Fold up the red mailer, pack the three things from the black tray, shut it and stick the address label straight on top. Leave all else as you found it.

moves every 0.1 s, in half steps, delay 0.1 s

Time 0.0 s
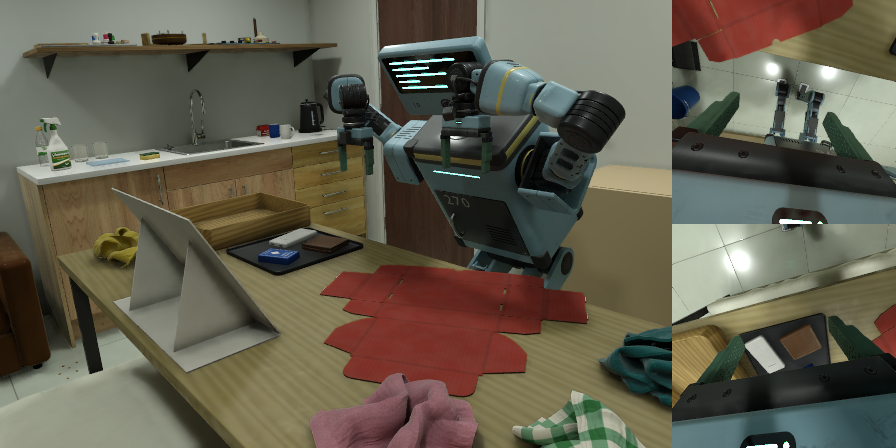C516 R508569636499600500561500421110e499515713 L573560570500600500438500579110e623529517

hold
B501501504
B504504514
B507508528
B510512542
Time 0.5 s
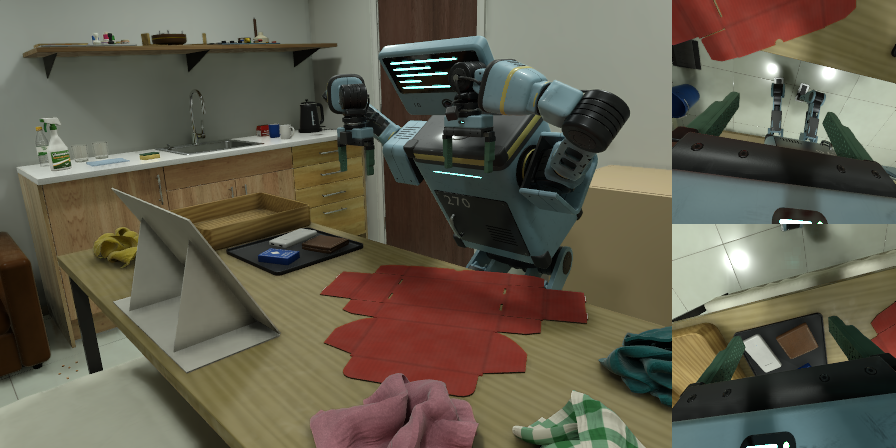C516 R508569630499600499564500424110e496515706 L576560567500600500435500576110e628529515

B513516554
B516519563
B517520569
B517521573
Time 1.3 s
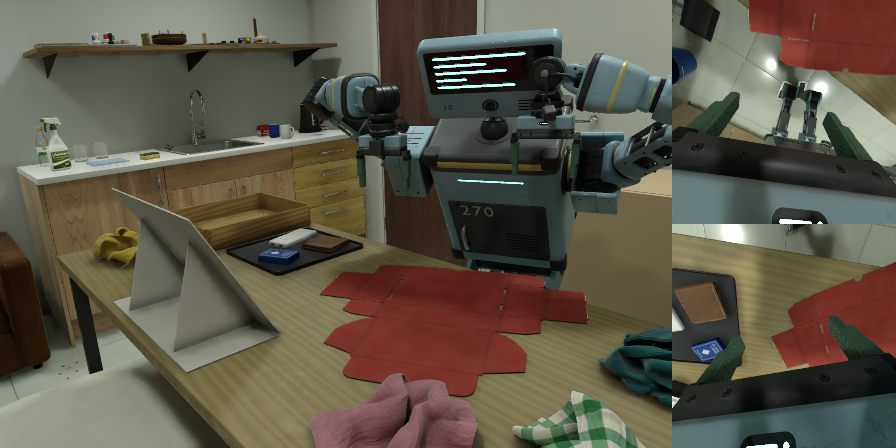C516 R526569572499600500588500452110e487515644 L612560538500600501412500547110e676529509

B512515550
B510511538
B506507525
B503503511
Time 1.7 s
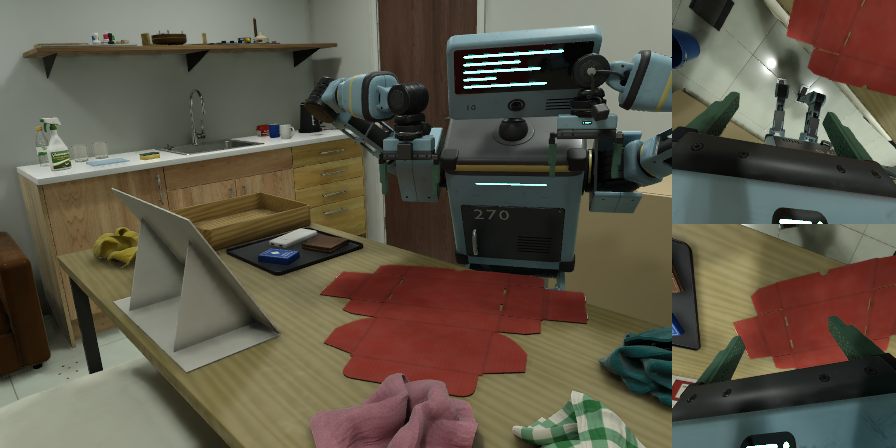C516 R539569553499600500594500465110e490515615 L628560531500600501406499534110e698529512

hold
hold
hold
hold
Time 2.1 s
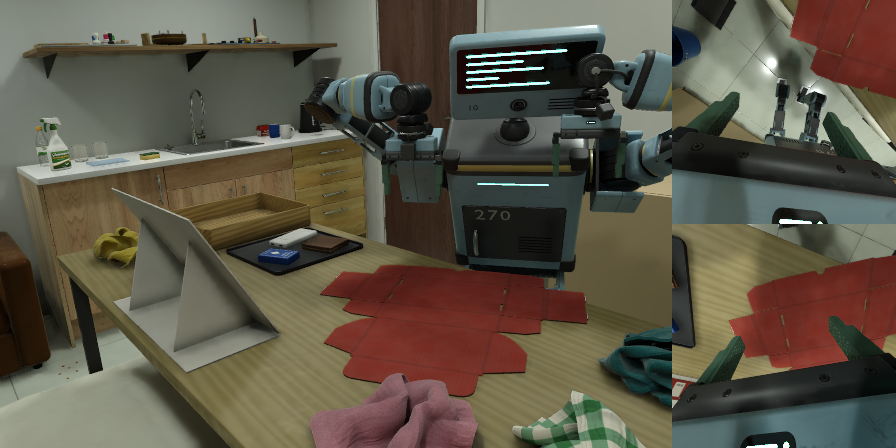C516 R539569552500600499594500466110e490515612 L629560531500600500406500534110e700529513

hold
hold
hold
R465518471500500500460 L454526487500500500485
R429536442500500500460 L409552476500502500500
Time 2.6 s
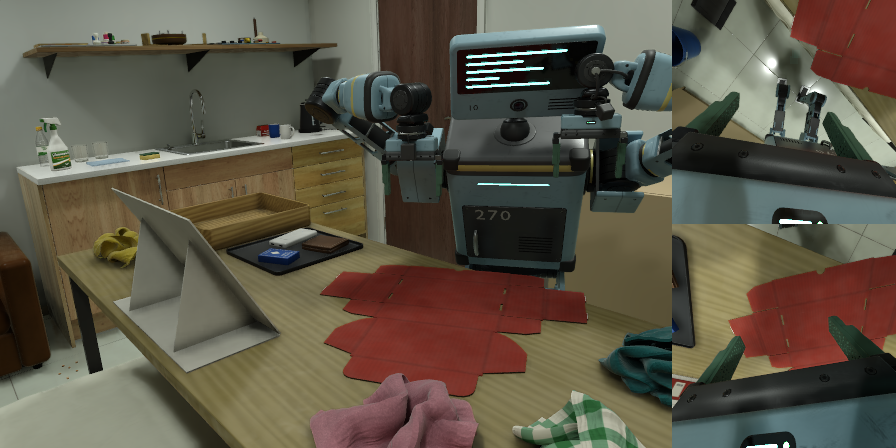C516 R539569552500600499594500466110e490515612 L629560531500600500406500533110e700529513

R409548431501502498460 L386564468
R413548433500502500460 L388564469
R422548438499502502460 L393566472499502502500e405518481
R424550438499500502460 L395566473
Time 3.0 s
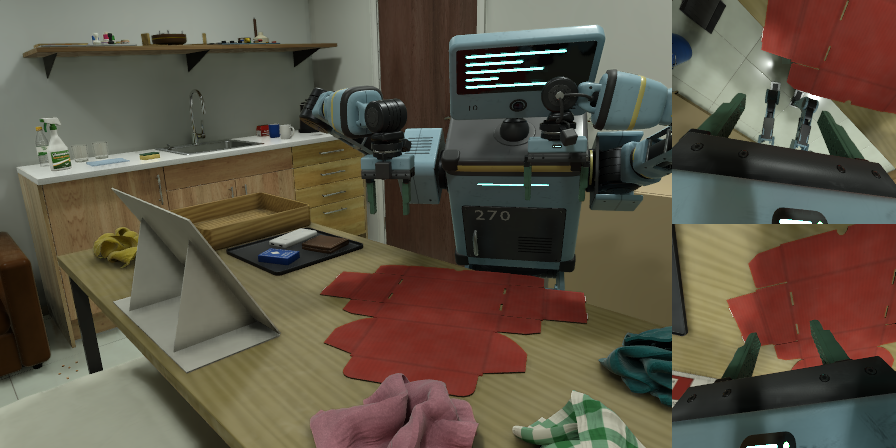C516 R522578538500600500594500465059e486522607 L608572525501600501406500534095e681532506

R429552442500500500460 L400562472
R438550447500500500470 L410560474
R446548454 L422556476499502502500
R453548459 L429554478
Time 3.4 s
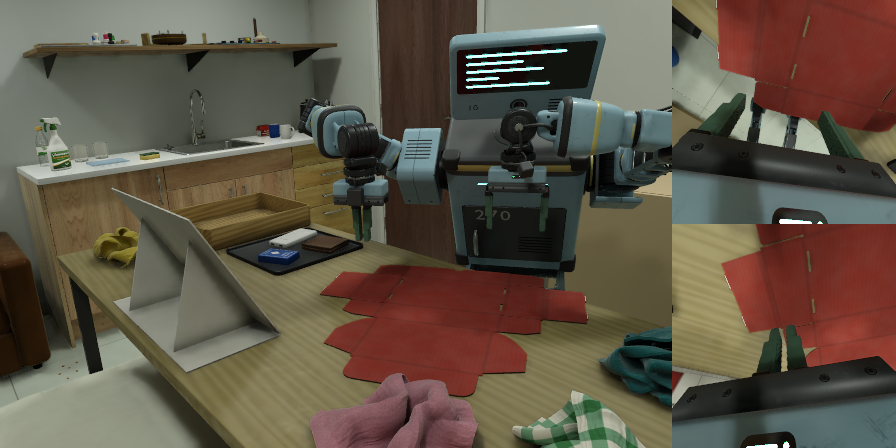C516 R507589526501600501594500465001e485528600 L587586520501600501406500535095e662538504

R457548464499502502500 L436552478
R464548469 L439550480
R471548473 L449550481e453520507
R478548478 L457548483e459520507
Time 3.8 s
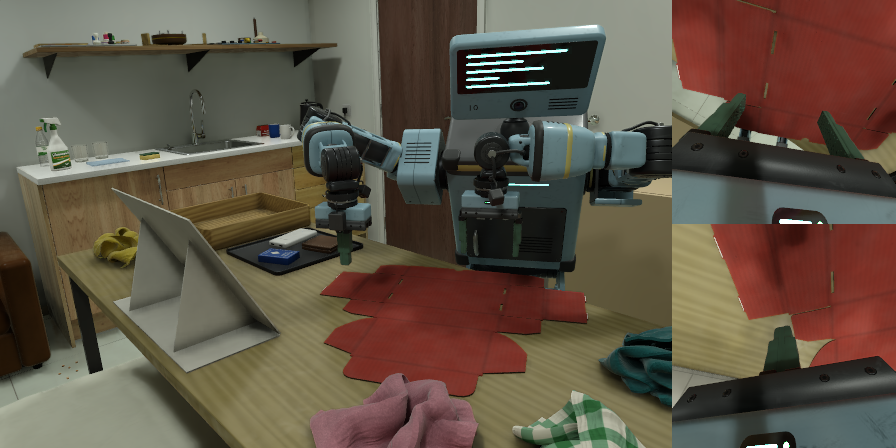C516 R498599518500600501593500464000e485533594 L573597516500600501407500536095e649545505

R485548482 L465544484
R490550486 L471546486
R494550492 L477544486
R497548495 L483542488
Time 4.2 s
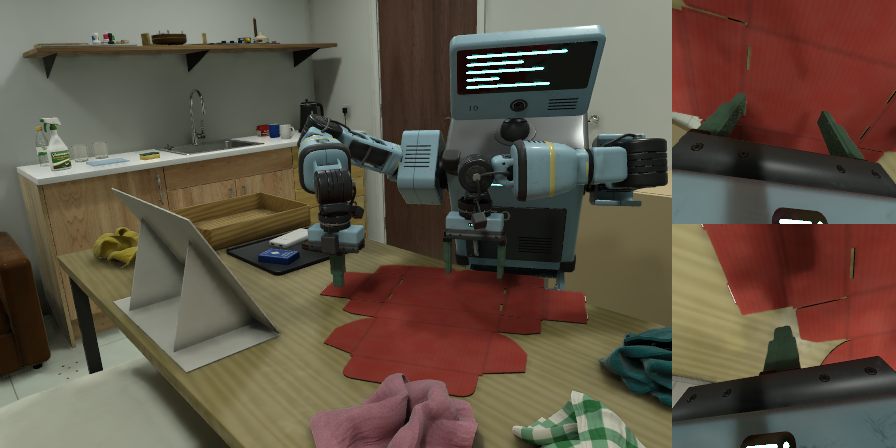C516 R494610514500600500593500464000e485537589 L565607512500600501407500536095e642550506

R501538498 L488538492
R501524498 L492534493
R500514500 L495526496
R500508500 L498520499
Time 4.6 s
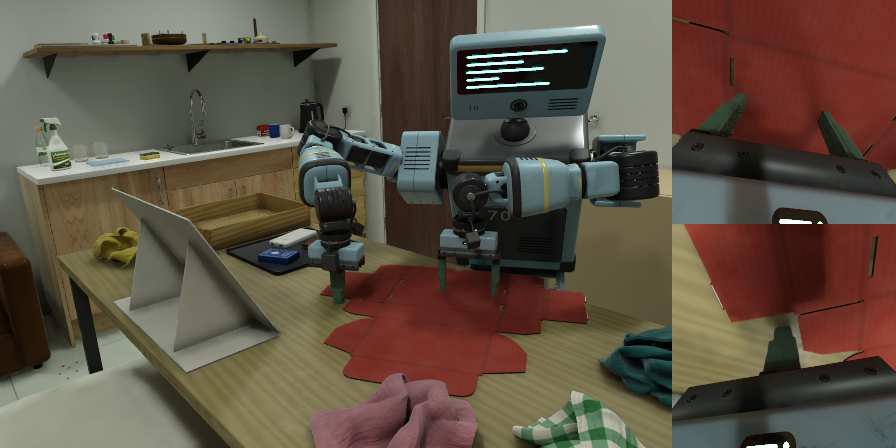C516 R494618514500600500593500464000e484541587 L562616510500600501407500536095e639555506

R500508500 L500514500
L500510500
L500510500
hold
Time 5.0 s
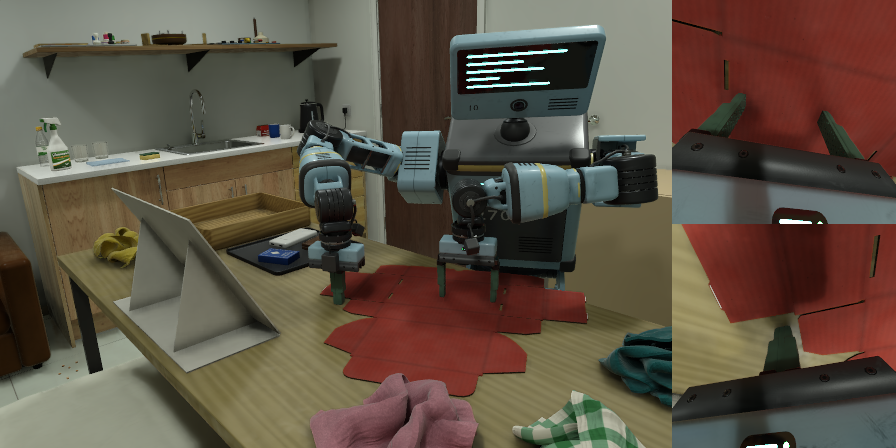C516 R494618514500600500593500464000e484541587 L562618510500600500407500536095e638557506

hold
R510508495 L500514500
R520506492e503506491 L500516500
R525504489 L500520500
R520502492
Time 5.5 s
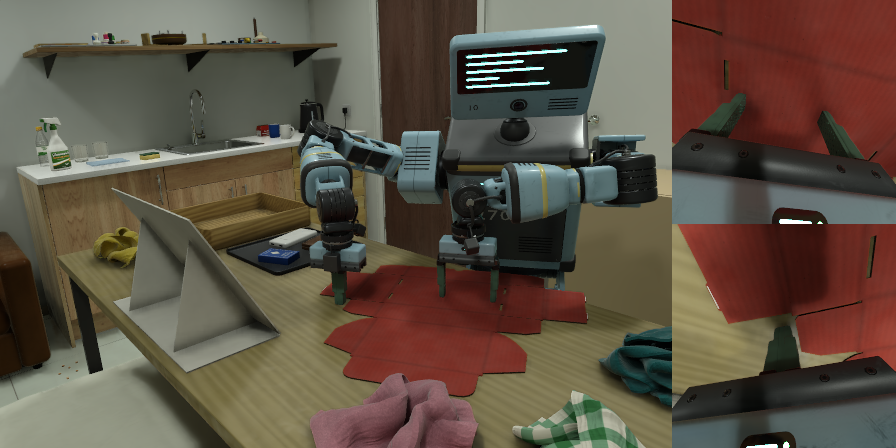C516 R495618513499600500593501464000e485541586 L562618510500600500407500536095e638557506

R510500495 L500522500
R510494495
R513486494497500495500
R517476493496500488500
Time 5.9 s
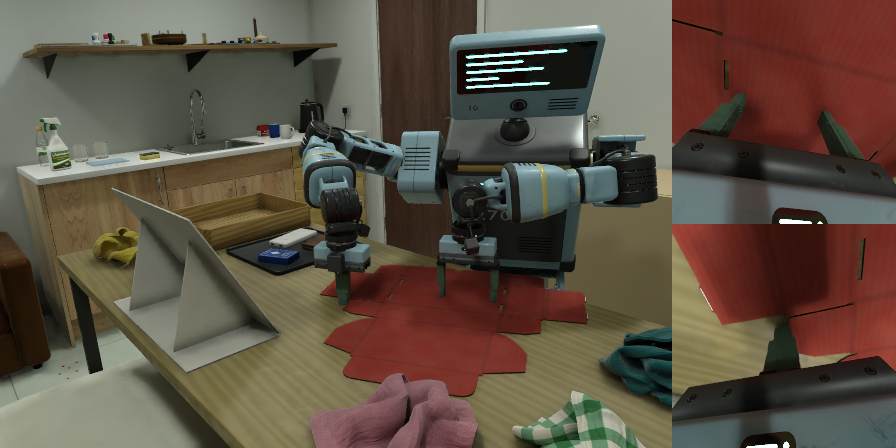C516 R497618513499600500593501463000e485541585 L562618510500600500407500536095e638557506

R522468491494500481500
R527462490492498474500
R537462485488498466500 L498522499
R544462481487500464500
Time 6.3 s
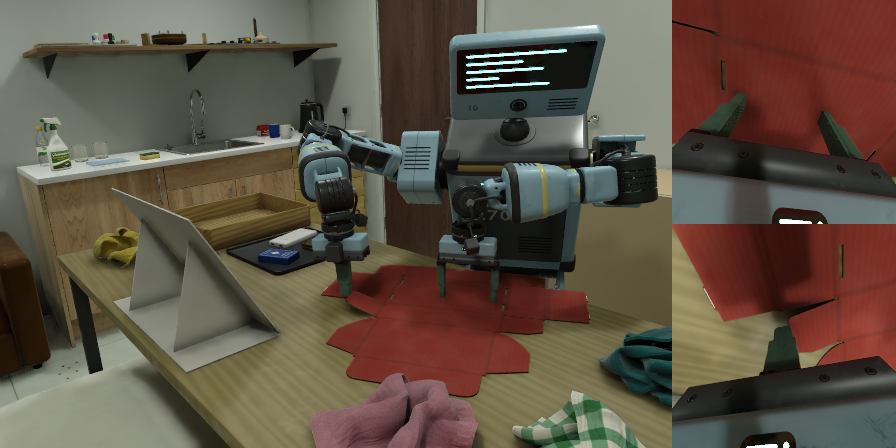C516 R499610511512599495592487464000e483541590 L562618510500600500406500535095e638557506

R555468470488500466500
R564476460490498473500
R570500454
R570524454500500500500
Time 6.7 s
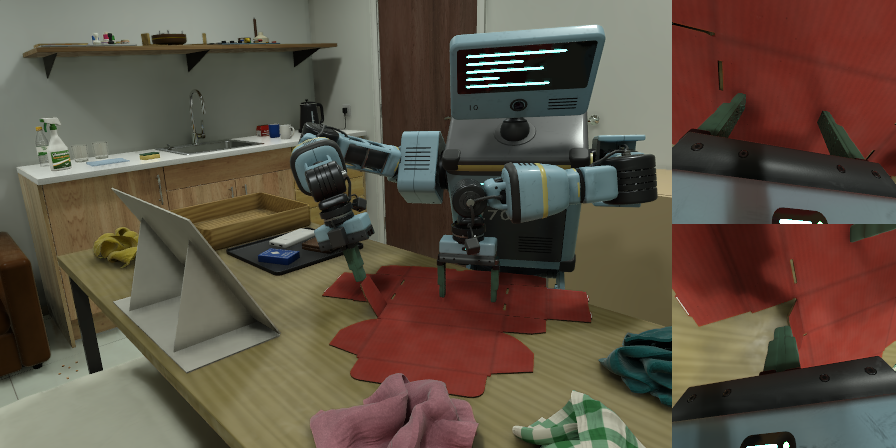C516 R508602507531594488588467466000e483542590 L562618510500600500406500535095e638557506

R565552459506502513500e534502444
R556546472508500522500e533508446 L500522500500504500500
R539552484509500528500e532516448
R525558489509500528500e524534453
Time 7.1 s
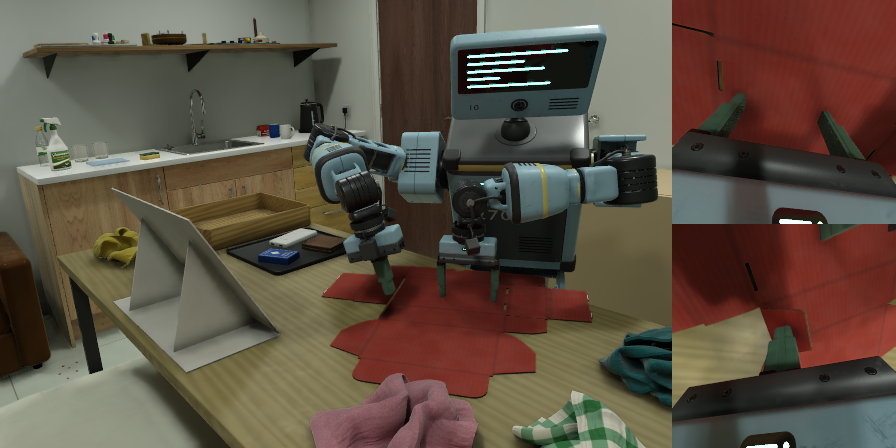C516 R522609499524597491590474465000e489542578 L562618510500600500406500534095e638557506

R511540493507500517500e512534470
R499510497
R489470501495500490500
R477438505492500478500
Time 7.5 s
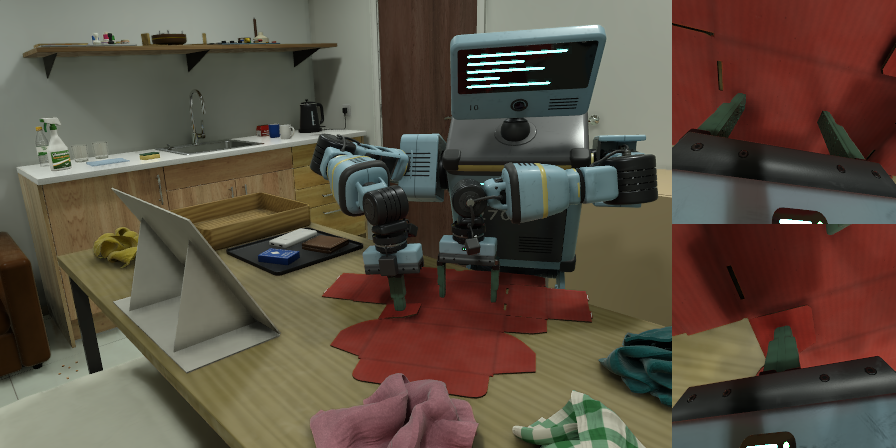C516 R526616498511599496593488464000e493547572 L562618510500600500406500534095e638557506

R453430514492500480500
R435442523496500488500 L498518499
R433460528501500498500 L498504499
R447474533504500508540 L503488497500504500460e506484500
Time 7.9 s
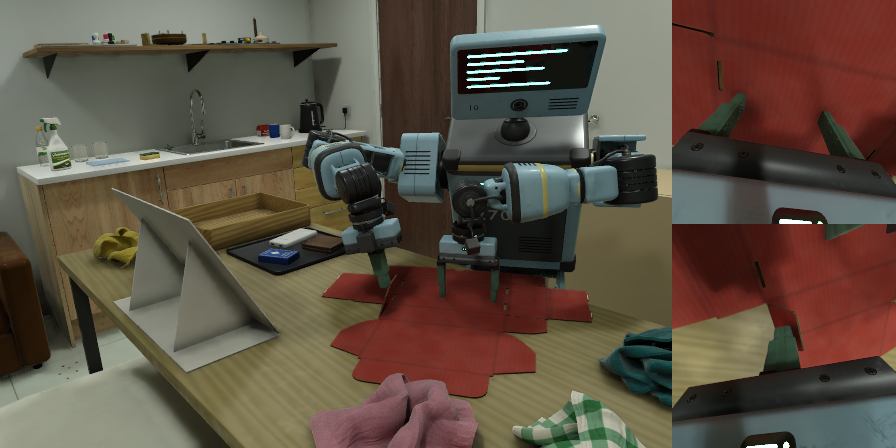C516 R517603501523597491590475465000e486545582 L562618510500600500406500534095e638557506

R489482539506500513540 L520474484500504500460
R532482543506500515540e497484514 L543462468499502502460
R564486543506500515540e504480506 L570464443499500502460
R578496543506500513540 L589466424500500500460
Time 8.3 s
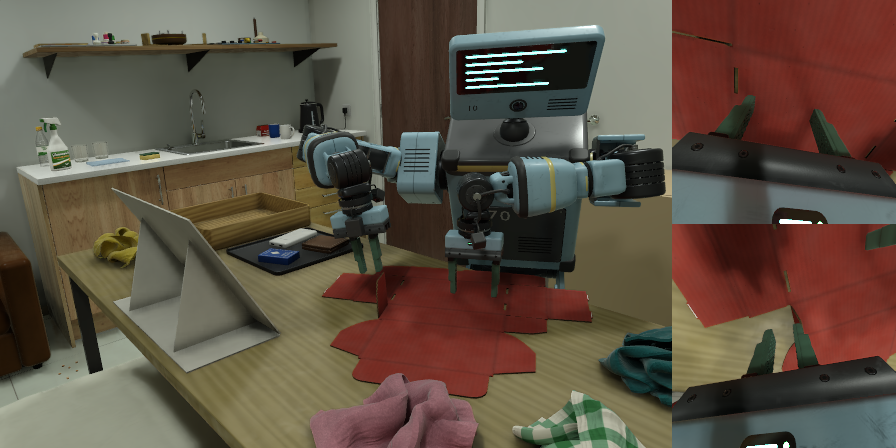C516 R513598510516599494592483464032e484542587 L566614507500600500407500536065e643554505

R582516538506500513540 L593476419503500499460
R576534530506500513534 L583484423500502500463
R567550521505500510500 L568500424e556502491
R557558513504500508500 L552510427e538508494
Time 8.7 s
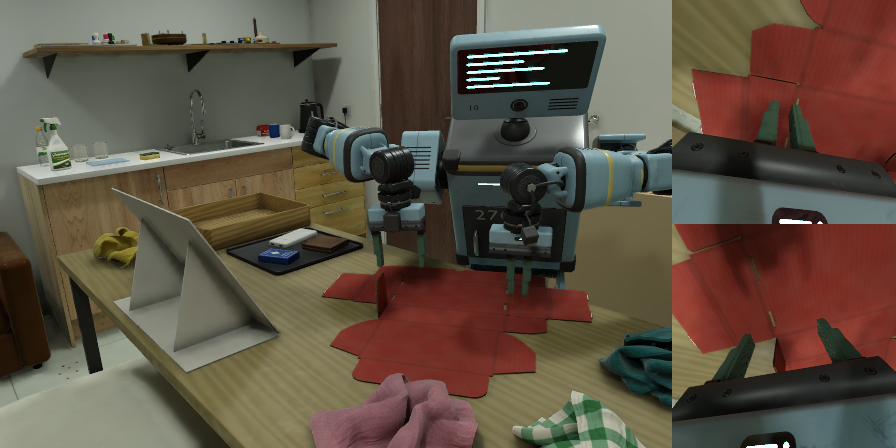C516 R530601517505600498593494464090e487537585 L584608490499600500407499536008e661552500

R539554505503500505500 L536520436e521510494
R522548497501500504500 L526528450
R512538496501500503500e505524479 L512534470
R507534498e498538482 L504540487
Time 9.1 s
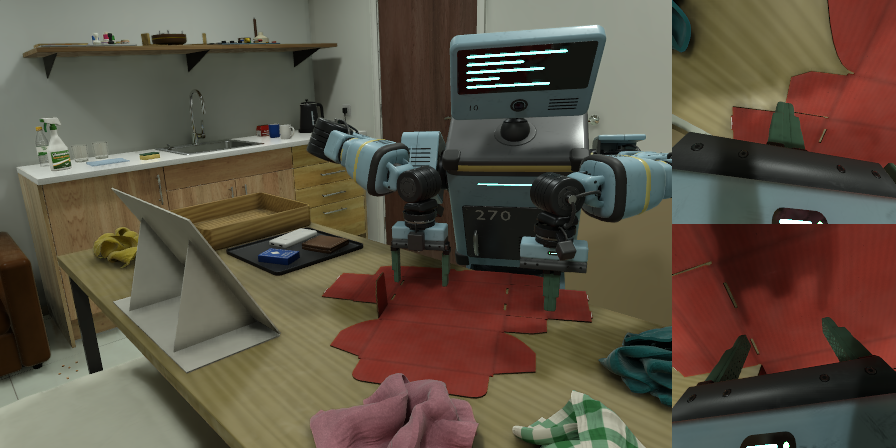C516 R540612518500600499593499464095e492538577 L593612476499600500407500537000e667554499

R503528499e495532490 L499532496
R500524500e497518495 L500524500
R500518500e499508497 L499514502
R499522502e502508494 L500512500
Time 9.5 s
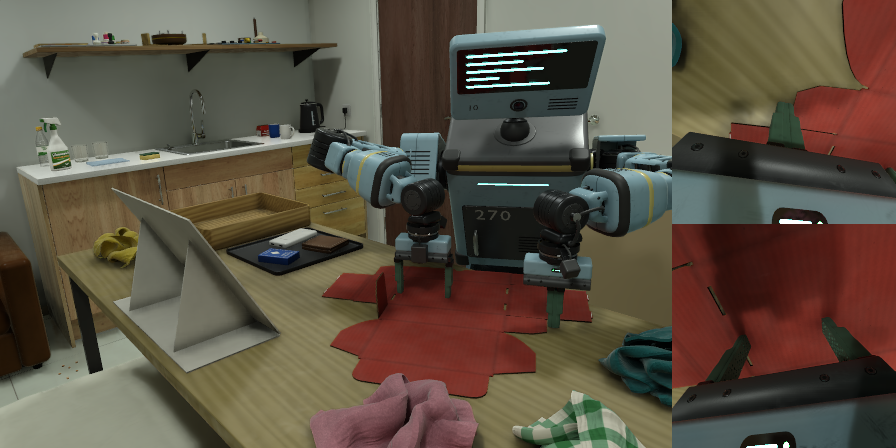C516 R541617518500600500593500464094e491544575 L594618474500600500407500537000e667558499

Re502508494
hold
hold
L494506504502496501500
L490506511502494501500
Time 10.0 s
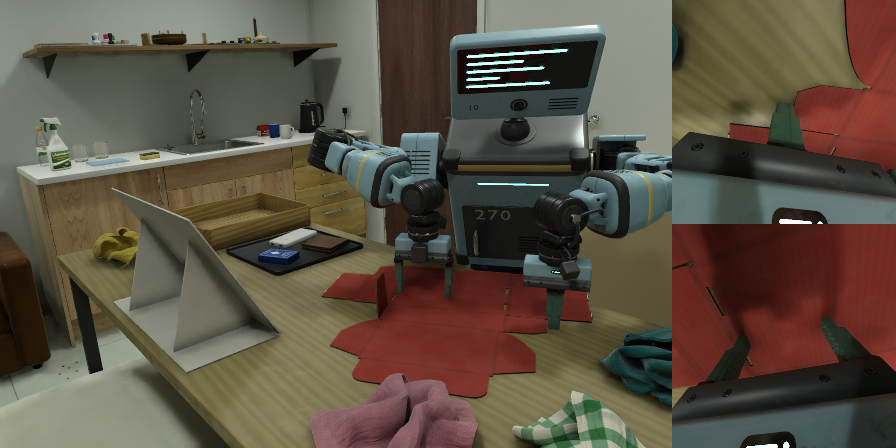C516 R541617518500600499593499464094e491544575 L594619475500600499407500536000e667558499

L489504513
R500522500502500501500 L489502513502498501500
L489498513502498501500
L488494511
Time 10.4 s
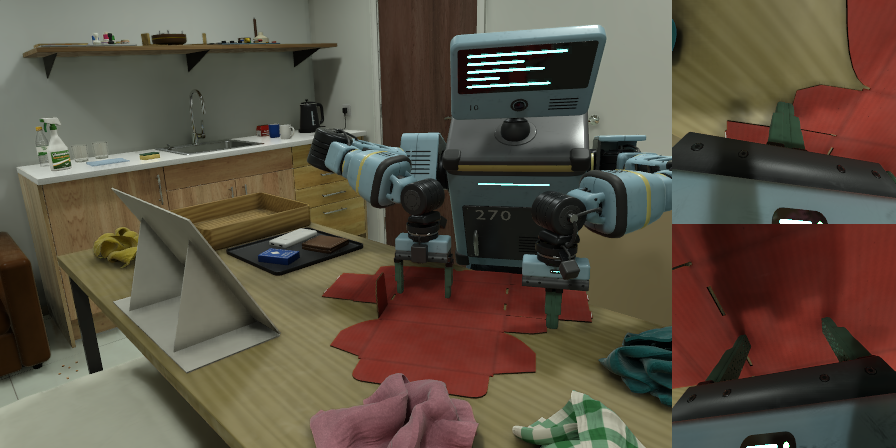C516 R541617518500600499593500464094e491544575 L593619475500600499406500533000e667558499

L487486508504502506500
L484476509505502510500
L479468512509502518500
L472462514512502527500
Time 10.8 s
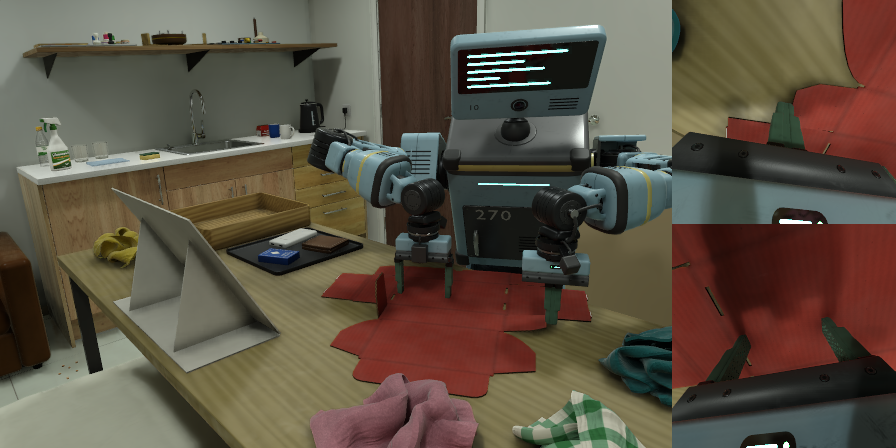C516 R541617518500600499593500464094e491544575 L593616476498600500405498532000e667557499

L460462518514502534500
L451464521513502536500
L434470520513502532500
L429476510511502525500e473506499
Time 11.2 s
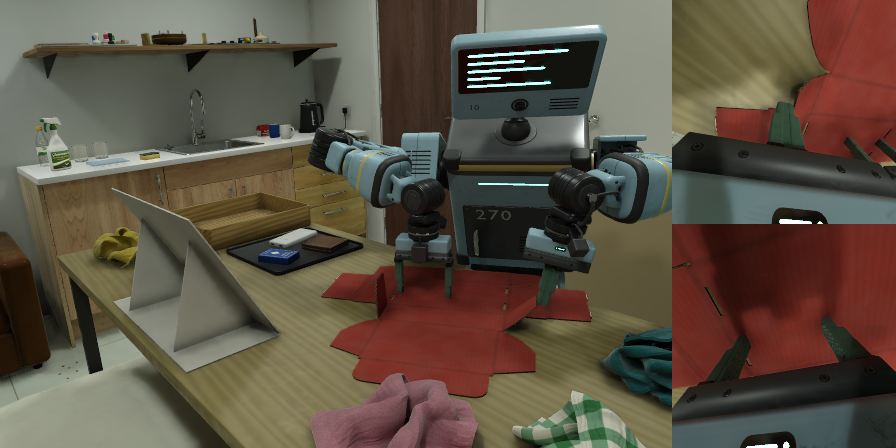C516 R541617518500600499593499464094e491544575 L587607479477597507408476532000e673558498

L426488507e449496502
L425508510500500500500
L430530514496500488500
L440544514492500478500
